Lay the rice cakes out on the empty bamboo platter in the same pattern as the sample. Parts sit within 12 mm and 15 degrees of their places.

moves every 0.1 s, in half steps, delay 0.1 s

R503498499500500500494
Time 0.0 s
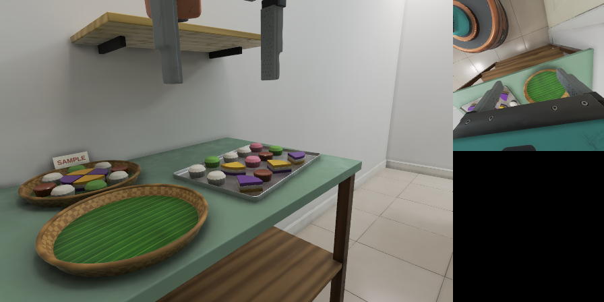C515 R504500319500600500421500439110

R505498504
R508502515502502501494
R513506528503504504500
R519512544505506504494
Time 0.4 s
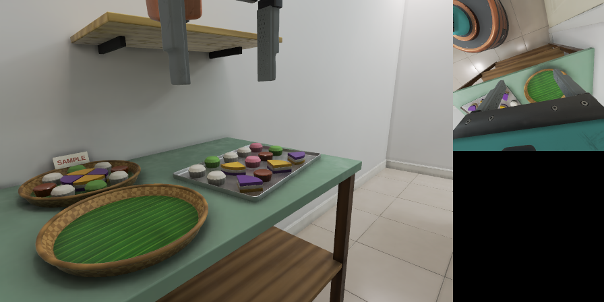C515 R505500321500600501420500440098

R526516563506508505500
R531522579508510506493
R537528595510512507500
R542532608512514508494
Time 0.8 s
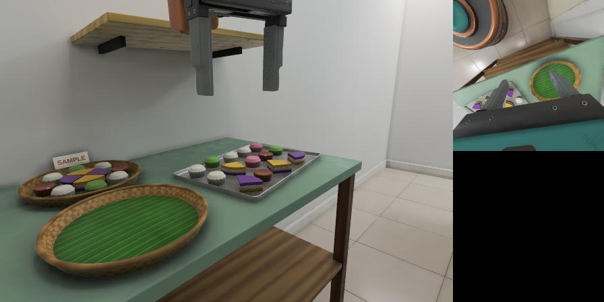C515 R509504333497600504417500444085

R547534617514514509500
R549536620514516509494
R551538621514516507500
R551540621514516507494
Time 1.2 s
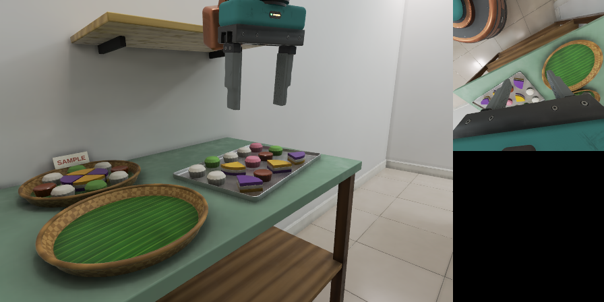C515 R516510350493599511413500451073

R550542623516516508500
R549542620516516508500
R549544620516516508500
R548548620515516505500
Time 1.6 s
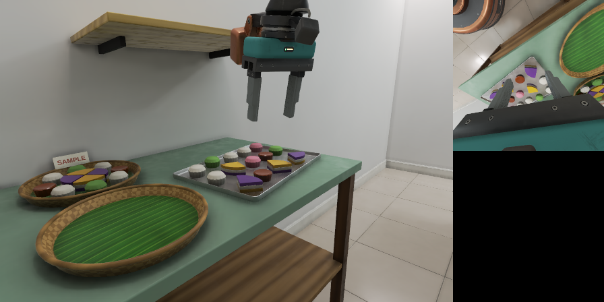C515 R524517370491598519409499459067

R548550620515516505500
R547554617515516505500
R543558615517516506500
R540564612518516504500
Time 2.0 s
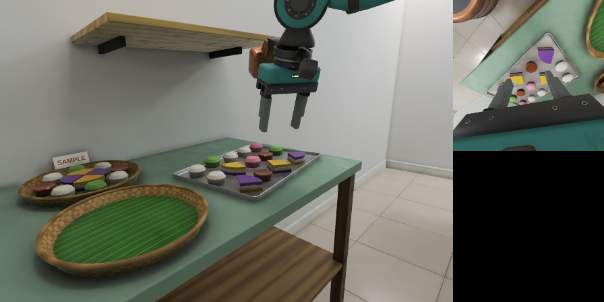C515 R532526390490596528405499468067

R535568605516514503500
R528570595514514502500
R521568578514512504500
R514562560512510503500
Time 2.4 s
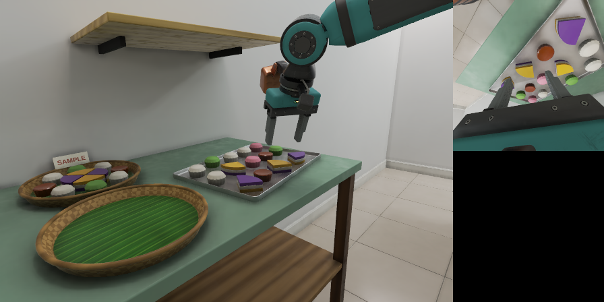C515 R537537407491593536403500476067

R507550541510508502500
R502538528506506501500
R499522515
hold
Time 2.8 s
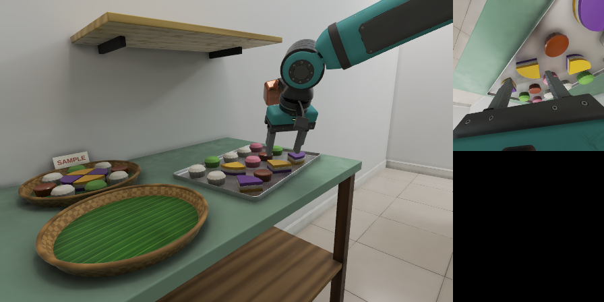C515 R538546415491591541402500480067

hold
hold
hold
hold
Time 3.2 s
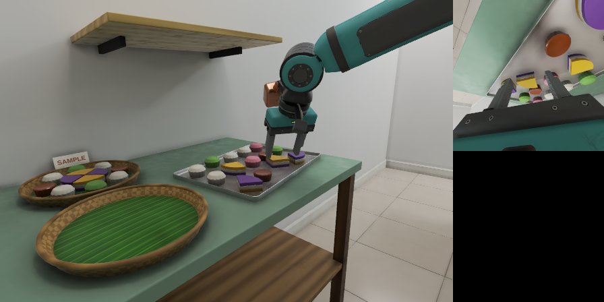C515 R538547415492591541402500481067

hold
R503496499
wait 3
R503498508502500501495
R504500520
R504500533
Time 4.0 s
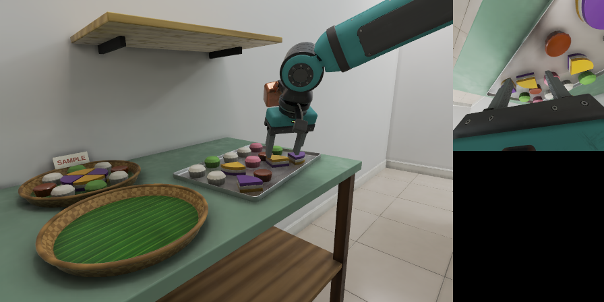C515 R538547416491590542402500480062

R503502541500498500500
R503504546
R505506546
R504506544502498501500
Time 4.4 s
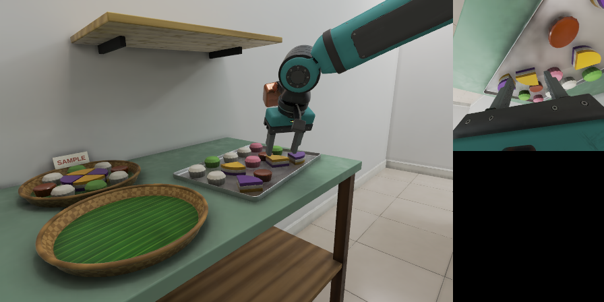C515 R538547422491590542402500480062

R504508539
R501522531
R499534526
R499540522
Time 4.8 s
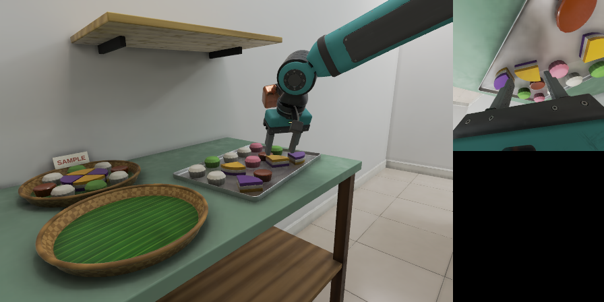C515 R539549429491590542402500479062

R498534519
R499524513
R499516506
hold
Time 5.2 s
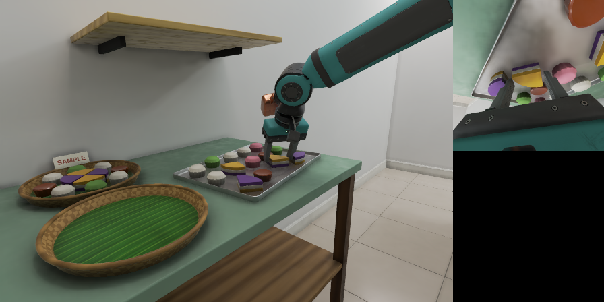C515 R538556432491590542402500479062

hold
hold
R500498500500500500485
hold
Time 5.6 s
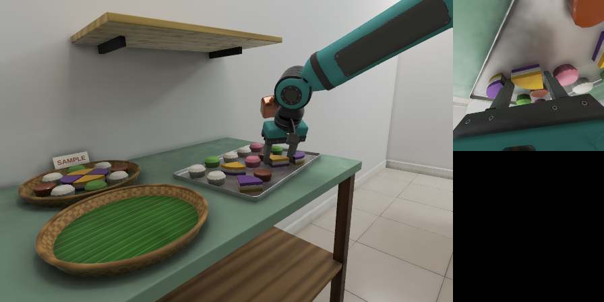C515 R538557432491590542402500479062

hold
R503498499
hold
hold
hold
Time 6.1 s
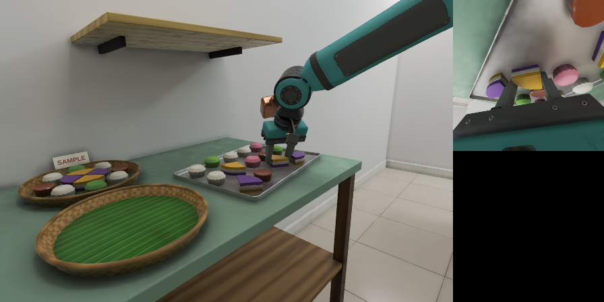C515 R538557432491590542402500479048

R501488498
R501476498500500500497
R501458498500500500496
R495446496500498500508
R476440480500490500500
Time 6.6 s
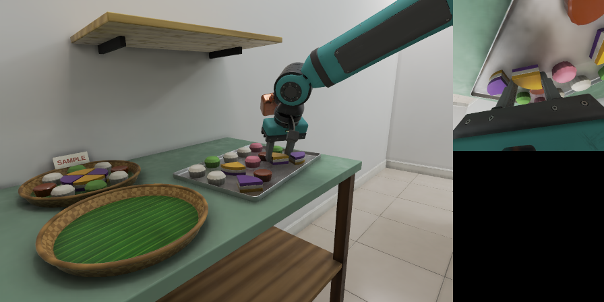C515 R538553432491590542402500479046

R453444463500478500500
R428454442500468500508
R412464428500462500500
R402472421500458500500
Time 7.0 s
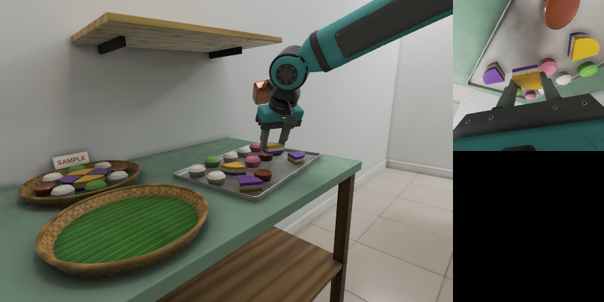C515 R532545427487590541405500469046

R400480417499456502500
R399486415499454502500
R399490415499454502500
R399492415499454502500
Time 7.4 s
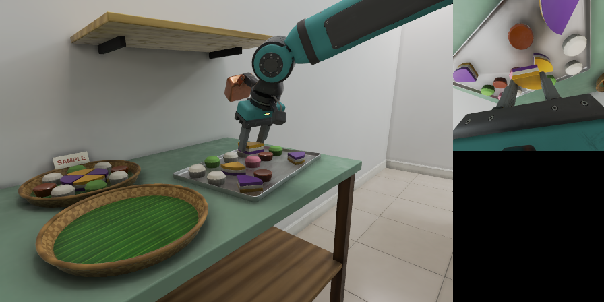C515 R513541412477590536417501444045

R399494415499456502500
R399496415499456502500
R400498413499456502500
R400500413499454502500
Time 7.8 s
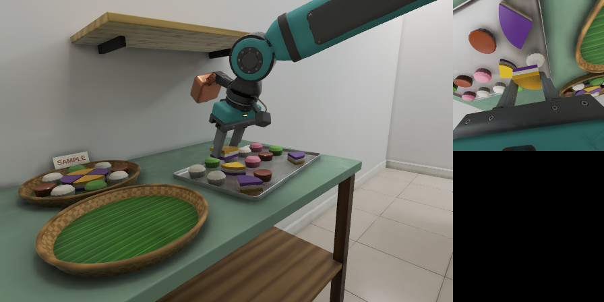C515 R498541400469590530431501427045

R400502413497454501500
R400504413497454501500
R400506416499456502500
R401508414499456502500
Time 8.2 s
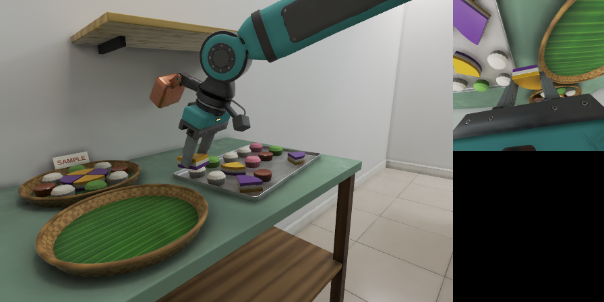C515 R481541386463590521453501412045

R403510415499456502500
R408512419499458502500
R417514428499462502500
R431514439497468501500
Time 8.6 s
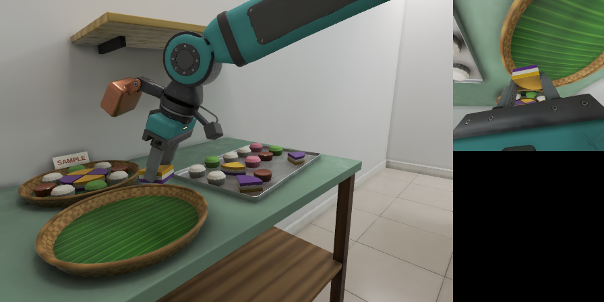C515 R462544370458590510479501402045

R444514449497472501500
R460512463499480502500
R472510476499486502500
R486504487
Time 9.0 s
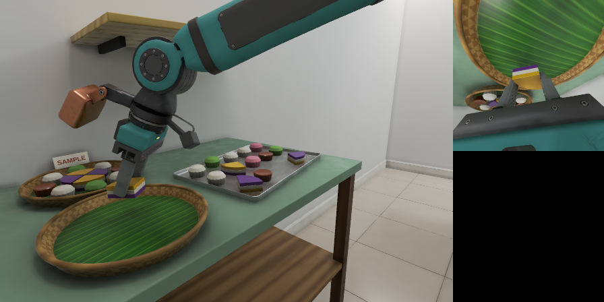C515 R453547362457590503494500400045

hold
R501498498
hold
hold
R503506499500498500500
